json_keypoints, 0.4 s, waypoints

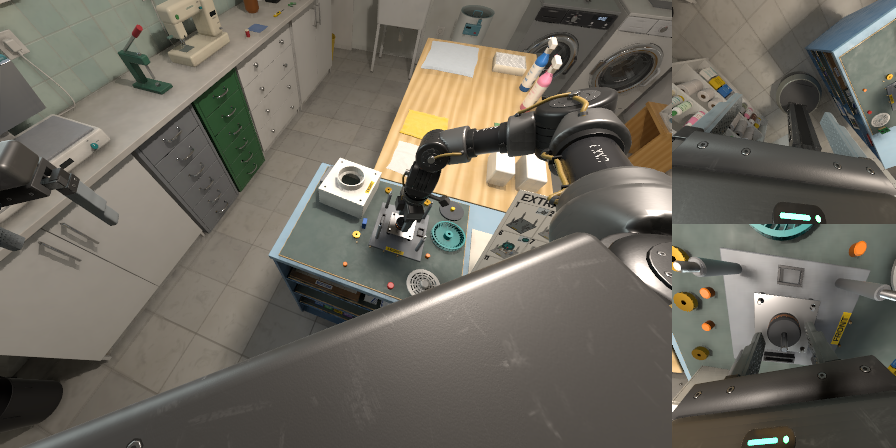R 449 -386 64, 0 0 -100, -94 34 0, 56. L 411 280 453, 0 0 -100, 0 -100 0, 110. Base. Head -20 58. Camera 115 -24 742, 50 -18 -85, -34 -94 0
{"right": {"points": [449.1, -385.9, 184.2, 484.7, -398.7, 64.1, 413.1, -372.6, 64.3]}, "left": {"points": [410.9, 279.7, 572.6, 410.9, 214.7, 452.6, 410.9, 344.7, 452.6]}, "base": [0.0, 0.0, 0.000], "head": [-0.347, 1.012]}

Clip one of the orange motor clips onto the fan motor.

{"right": {"points": [463.5, -394.9, 245.2, 500.3, -404.9, 125.2, 427.0, -384.1, 125.2]}, "left": {"points": [410.5, 280.1, 572.6, 410.5, 215.0, 452.7, 410.6, 345.0, 452.6]}, "head": [-0.345, 1.012]}
